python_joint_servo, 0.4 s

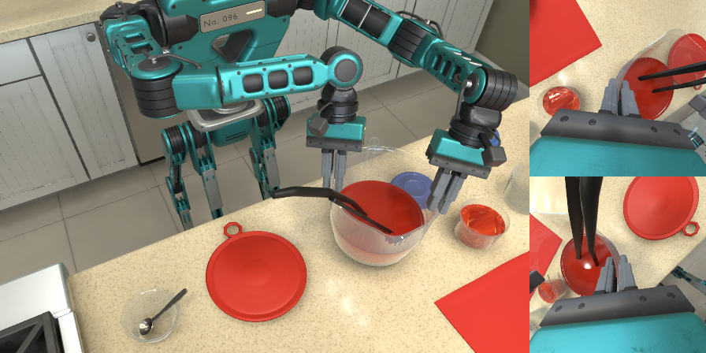R joints 101 6 -91 79 -104 96 115, 532 1 152, 38 -19 -91, -67 -74 -12, 10. L joints 84 19 -55 49 -103 89 -13, 655 140 153, 23 -36 -90, -64 -75 14, 9. Torso joints 210. Camera 960 -345 773, -60 29 -75, 44 90 -1
right.servo_j([1.761, 0.098, -1.581, 1.373, -1.819, 1.683, 2.006])
right.gripper.move(0.010)
left.servo_j([1.468, 0.331, -0.960, 0.855, -1.804, 1.550, -0.227])
left.gripper.move(0.009)
torso.move(0.210)

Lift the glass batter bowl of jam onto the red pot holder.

right.servo_j([1.790, 0.128, -1.558, 1.414, -1.809, 1.699, 2.011])
right.gripper.move(0.000)
left.servo_j([1.490, 0.330, -0.952, 0.888, -1.789, 1.575, -0.203])
left.gripper.move(0.000)
torso.move(0.211)
